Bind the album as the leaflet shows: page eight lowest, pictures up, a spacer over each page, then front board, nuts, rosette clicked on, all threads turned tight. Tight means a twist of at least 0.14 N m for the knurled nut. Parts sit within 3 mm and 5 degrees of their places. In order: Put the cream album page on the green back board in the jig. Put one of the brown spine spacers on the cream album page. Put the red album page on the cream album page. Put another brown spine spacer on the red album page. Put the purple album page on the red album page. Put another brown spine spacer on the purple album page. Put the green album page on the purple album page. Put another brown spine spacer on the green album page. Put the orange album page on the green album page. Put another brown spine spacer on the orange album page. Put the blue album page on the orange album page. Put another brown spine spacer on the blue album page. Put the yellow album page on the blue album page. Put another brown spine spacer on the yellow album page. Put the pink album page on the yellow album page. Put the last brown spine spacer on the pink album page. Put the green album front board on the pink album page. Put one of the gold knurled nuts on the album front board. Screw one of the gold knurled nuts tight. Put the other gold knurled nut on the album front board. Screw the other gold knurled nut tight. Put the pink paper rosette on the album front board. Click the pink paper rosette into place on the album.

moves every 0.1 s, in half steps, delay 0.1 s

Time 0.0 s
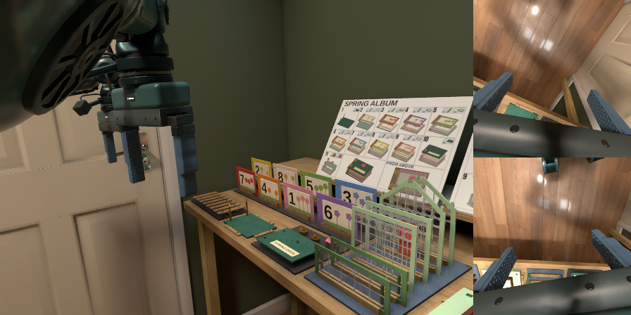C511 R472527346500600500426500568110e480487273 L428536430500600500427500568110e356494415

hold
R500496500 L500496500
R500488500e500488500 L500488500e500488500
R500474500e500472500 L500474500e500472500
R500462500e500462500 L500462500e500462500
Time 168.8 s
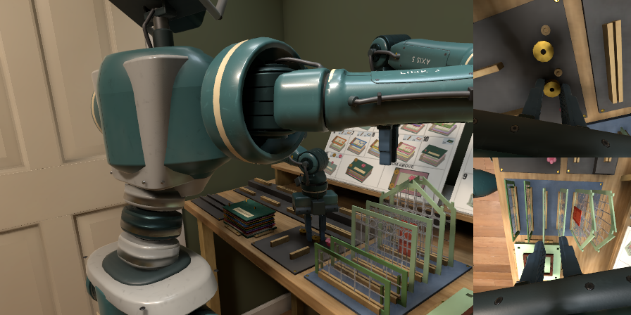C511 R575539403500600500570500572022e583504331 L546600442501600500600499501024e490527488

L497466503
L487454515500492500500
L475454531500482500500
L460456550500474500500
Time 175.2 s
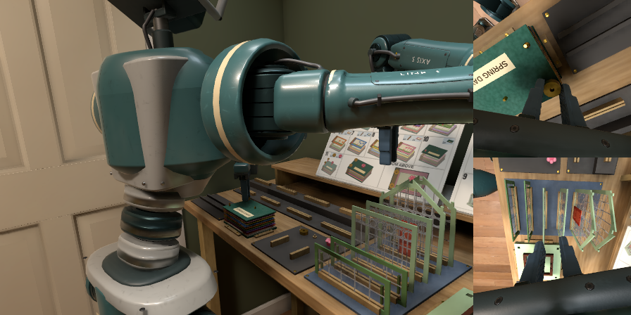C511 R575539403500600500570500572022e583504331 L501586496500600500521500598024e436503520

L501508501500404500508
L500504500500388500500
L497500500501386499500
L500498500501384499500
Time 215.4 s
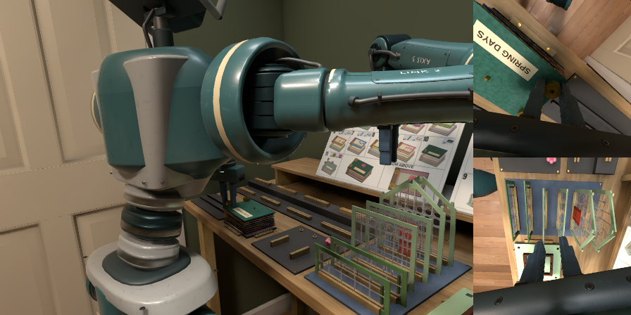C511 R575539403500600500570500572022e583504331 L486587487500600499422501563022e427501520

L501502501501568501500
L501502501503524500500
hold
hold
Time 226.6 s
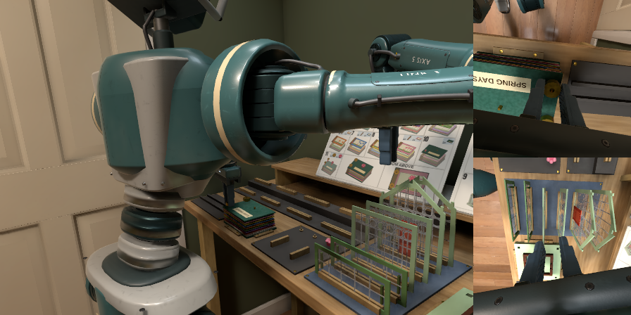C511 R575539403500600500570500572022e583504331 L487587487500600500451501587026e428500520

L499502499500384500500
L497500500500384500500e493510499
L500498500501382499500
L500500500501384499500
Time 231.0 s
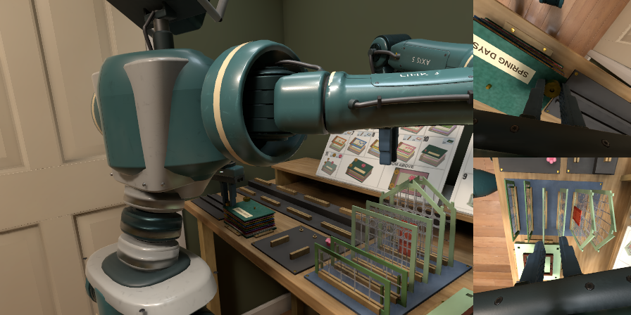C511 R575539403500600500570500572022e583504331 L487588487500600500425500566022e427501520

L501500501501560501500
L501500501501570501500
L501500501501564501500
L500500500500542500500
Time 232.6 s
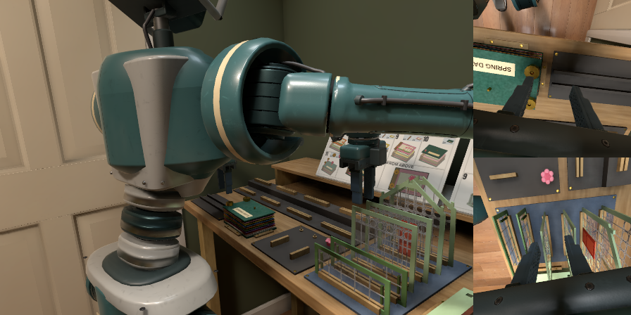C511 R566565415500600499580501560037e587513343 L483577498500600500455500589058e416496518

R466576556503510500500 L468476589500464500500
R466572556503508500500 L468476587500466500500
R467568551500508500500e492536563 L470478581500468500500
R475554542500506500500 L476482565501474501500
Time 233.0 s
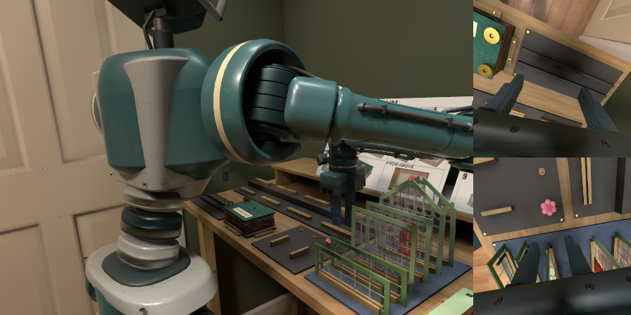C511 R559582427500600500584500554037e587524358 L476572517501600500433500574080e404495515

R483536531501504499500 L485488546501482501500
R491518516 L493492523500490500500
hold
hold
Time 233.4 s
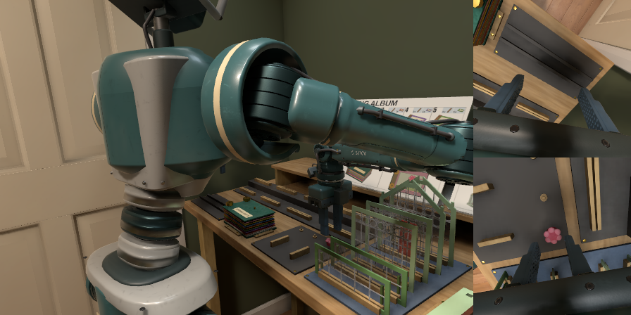C511 R555591434500600500586500551037e585528366 L472569528500600500423500563080e401495514

hold
hold
R500510500
R501522501
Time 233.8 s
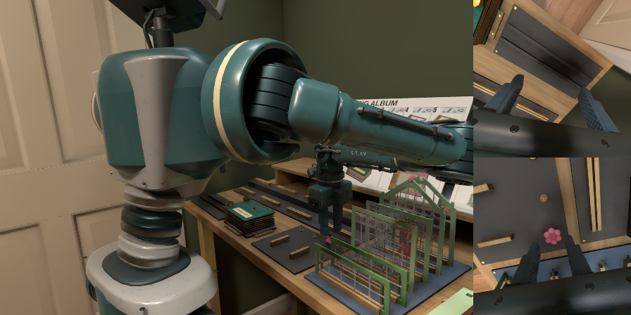C511 R555591434500600500586500551037e585528366 L472569528500600500422500563080e401495514

R501528501
R499526501
R499522501
R500516500
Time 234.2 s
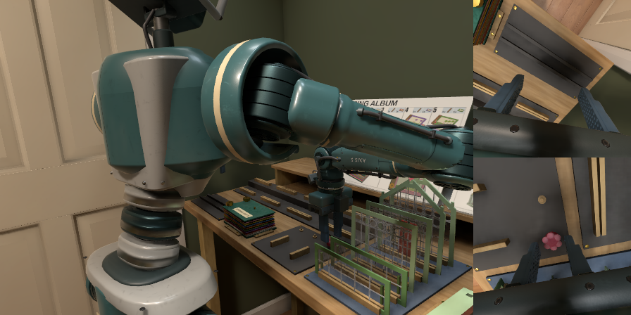C511 R555596434500600500586500551037e584531366 L472569528500600500423500563080e401495514

hold
R500502500500502500488
hold
R500502500
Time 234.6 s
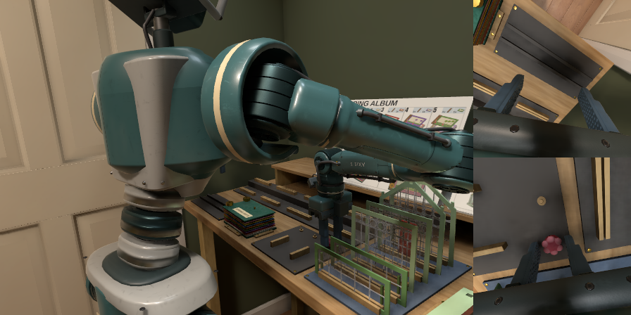C511 R555598434500600500586500550035e584532366 L472569528500600500423500563080e401495514

hold
R500498500
R500484500500500500496
R499468501
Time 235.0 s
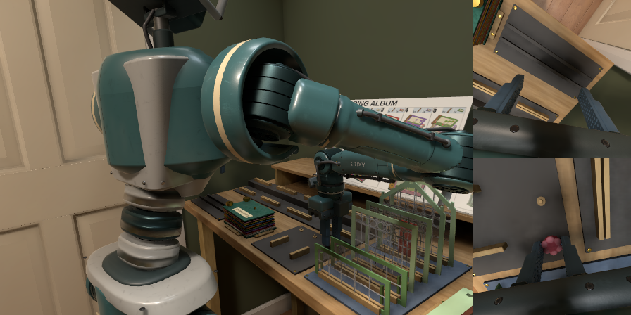C511 R555598435500600500587500550028e584532366 L472569528500600500423500563080e401495514

R492456506
R482450516
R461452535
R443458548
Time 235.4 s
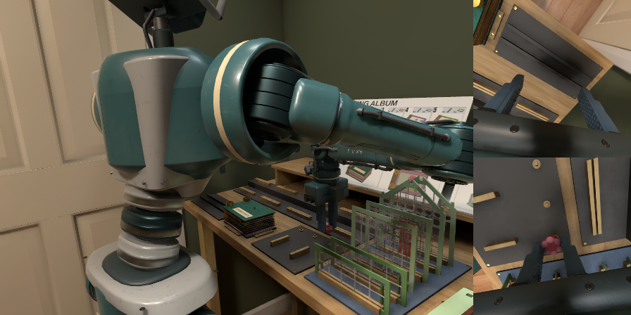C511 R552588437500600500587500550028e585529368 L472569528500600500423500563080e401495514

R433468556500498500500
R432478557
R431488559
R427496560
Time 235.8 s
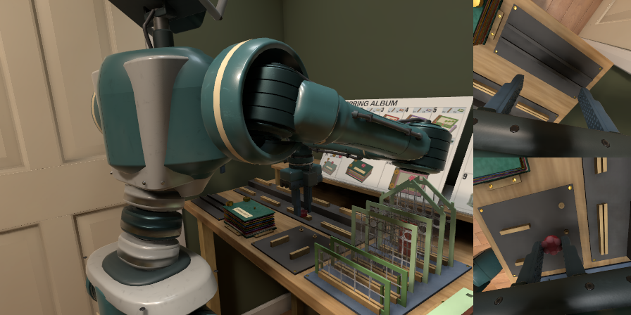C511 R537582449500600500586500551028e581529385 L472569528500600500423500563080e401495514

R427502560
R427502560
R431502559
R436502553
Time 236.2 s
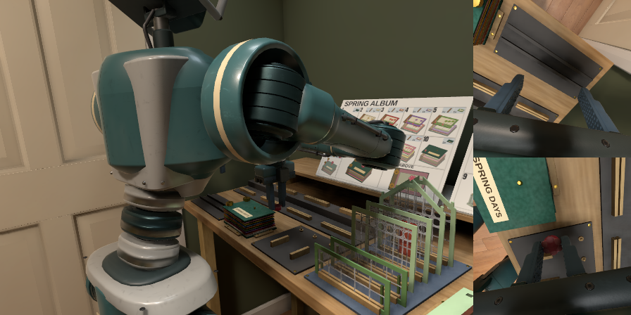C511 R521582463500600499586500551028e571531403 L472569528500600500423500563080e401495514

R448502542
R465500530
R484500515
R494500503
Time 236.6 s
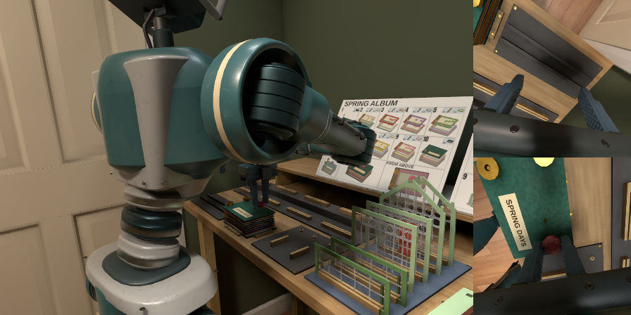C511 R511582471500600500586500551028e561531414 L472569528500600500423500563080e401495514

hold
hold
R491504516500502500500
R480508531501506501500
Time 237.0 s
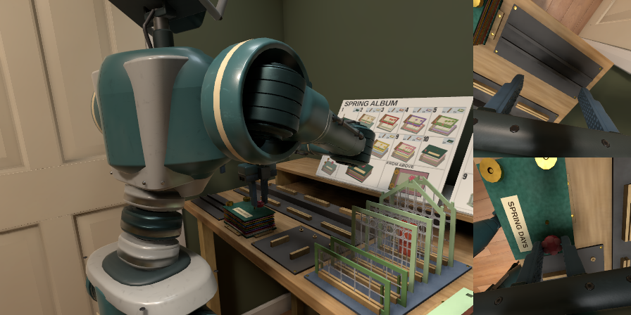C511 R511582471500600500586500551028e561531415 L472569528500600500423500563080e401495514

R479508527501506501500
R488504516
R495504509500502500500 L500500500
R497508503
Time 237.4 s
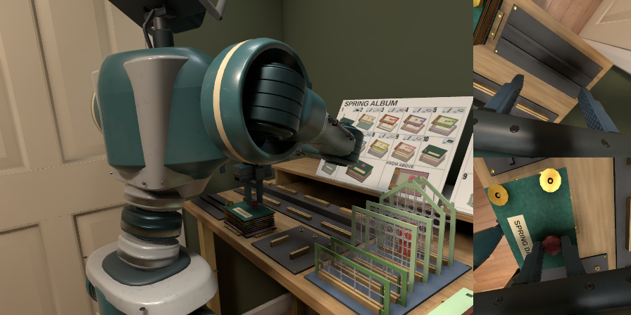C511 R507583476499600500588500548028e556531418 L472569528500600500423500563080e401495514

R500512500
R500512500
R500510500
R500508500
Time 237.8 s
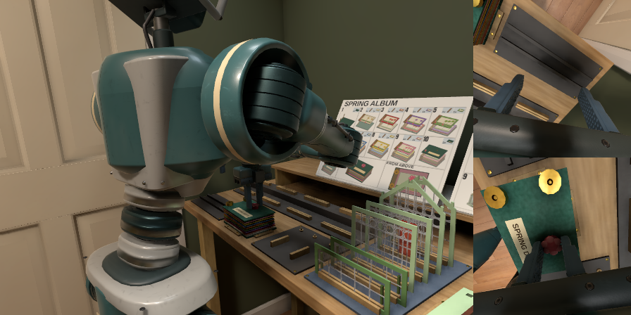C511 R507586477499600500588500547028e556532419 L472569528500600500423500563080e401495514

R500506500
hold
hold
R501504499500500500510
R501504499500500500509
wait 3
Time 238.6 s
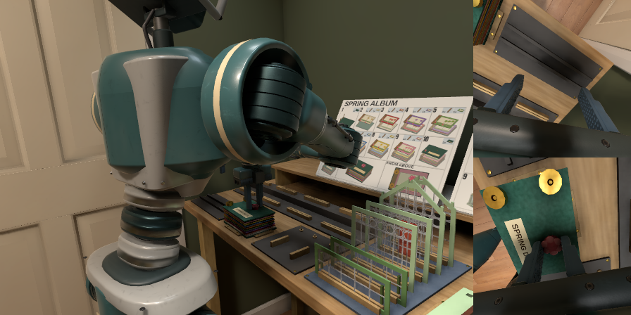C511 R507586477499600501588500547028e556532418 L472569528500600500423500563080e401495514

hold
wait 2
R499492501
R499476501
R499474501499500499464
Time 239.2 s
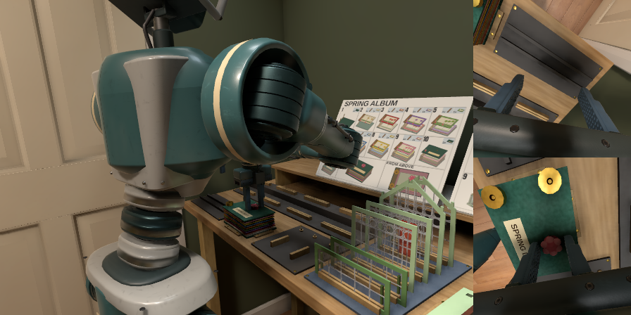C511 R507586477499600500588500547037e556532418 L472569528500600500423500563080e401495514

R499484501
hold
hold
R501504499
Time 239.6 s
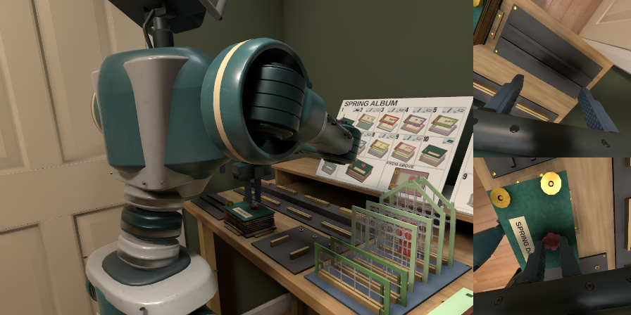C511 R507582477500600500588500547016e555530419 L472569528500600500423500563080e401495514

R501512499
R500520500
R500522500
R500522500
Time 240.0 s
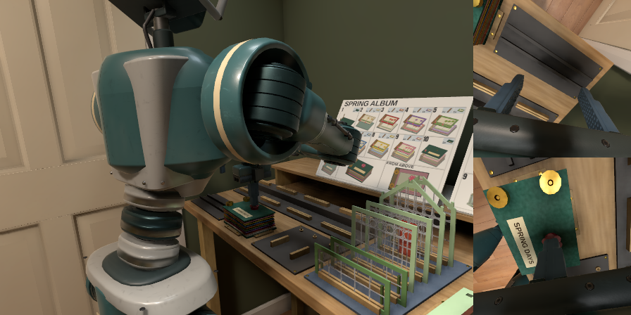C511 R507584477500600500588500547000e555531419 L472569528500600500423500563080e401495514

hold
R500512500
R500496500
R500488500500500500536
